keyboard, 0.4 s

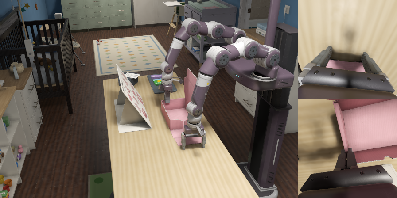R 81 889 1664, 0 100 0, 17 0 -98, 9. L 196 949 1259, 0 100 -1, -100 0 -10, 94. Base. Camera 961, -2 47 89, 100 4 0

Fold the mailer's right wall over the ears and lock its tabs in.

R> x9 L> a2 r3 w4
